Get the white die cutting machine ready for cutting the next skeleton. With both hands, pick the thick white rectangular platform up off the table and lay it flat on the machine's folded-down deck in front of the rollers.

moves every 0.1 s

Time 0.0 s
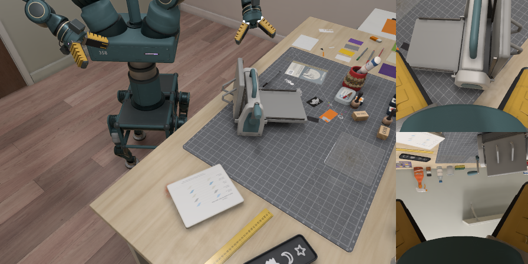C547 R423623443578557475528503596087e359534507 L555632484512562422403523504087e513528541

hold
R498504499500500502500 L504500497
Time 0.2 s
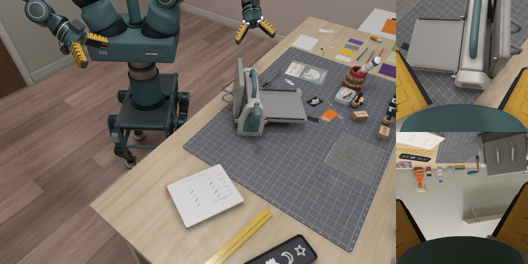C547 R423623443578557475528503596087e359534507 L555632484512562422403523504087e513528541

R495511497501500504500 L509499492
R490521493501499508500 L507498478502499502500
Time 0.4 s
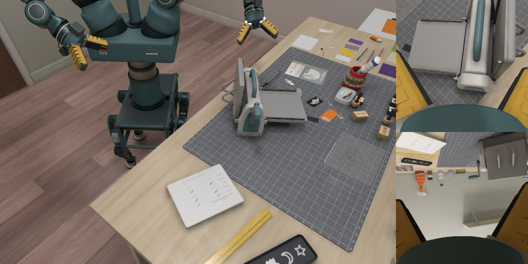C547 R421626442576561476528504596087e360534506 L558632482512562423403523504087e514529540

R484532489500499513500 L497498463504497503500
R478538484499500516500 L487499453505496503500
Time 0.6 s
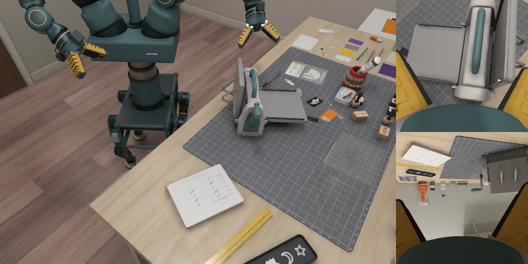C547 R417634439569568476526507596087e361536503 L556632473512565425402520502087e514529539

R474542481498500518500 L481499448505496503500
R473540477497500519500 L480500447504497503500
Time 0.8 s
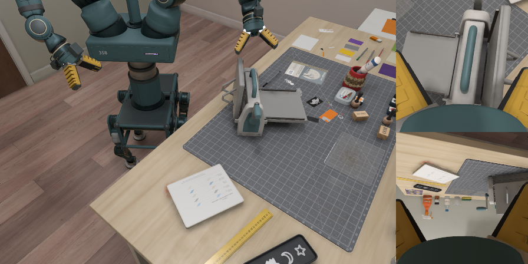C547 R412643435560576475525512596087e363539498 L552632461512568428402518500087e515530536

R472538474495500519460 L478500447503497502500
R472535471492501518460 L477500447503497502500
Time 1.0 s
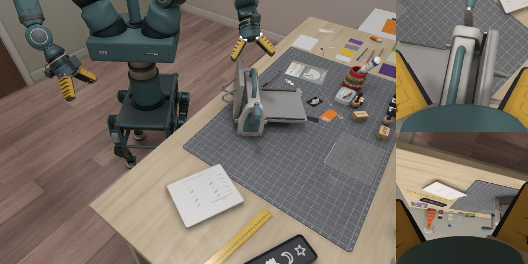C547 R406651429548583472523520595087e365542492 L547632450513570429401516499087e517531532

R472531469491501516460 L477499449503498502500
R475525469490501514500 L479500453503498502500
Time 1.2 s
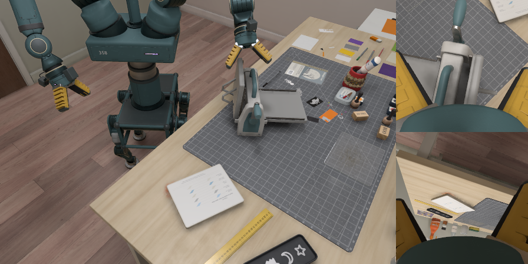C547 R400657422539586466520528594079e366546488 L543632439512572431401515498087e518533527

R479520469489500512460 L481502456502498503500
R482516470488500511473 L482504459502498502500
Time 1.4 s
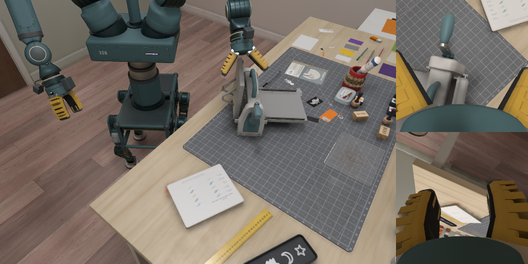C547 R396661415532585459517538591049e364551484 L539633430512573433401513496087e518535520

R483514469487500509500 L481506459503498502500
R484512466486500508500 L479508455503498502500
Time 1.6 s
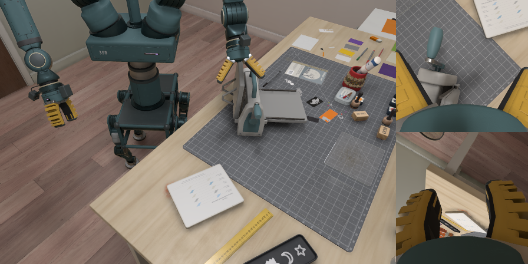C547 R392664409526583450514547587044e358556481 L534634420511575435401511495087e515536512

R485510463484499507500 L479513452503497502500
R488506463482498506500 L479516452502497502500
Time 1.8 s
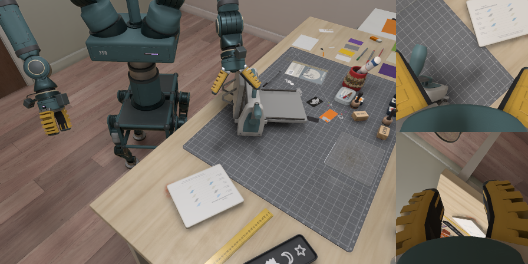C547 R389666401522578441510558581044e350564479 L530637410512577437401510494087e511539502

R490503463481497505500 L479519451502498502500
R494500465481496503500 L479520452503498502500e489527459
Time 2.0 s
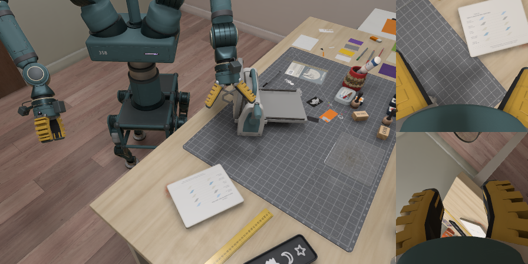C547 R387667393521570432506569572044e343573477 L525641399511578439401508493087e508544492

R499499468481495501500 L480522452503497502500e494531462
R501497471481494499500 L481522453503497502500e496534465
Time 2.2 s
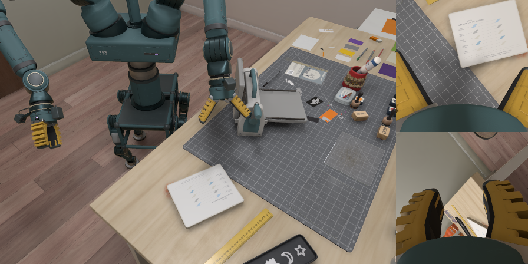C547 R387667386524560424503578563044e337583476 L521646389511580441401507490087e506551484

R504496474482493498500 L480522454503498503500e497538466
R507495477483492497500 L480523454503498503500e498542468
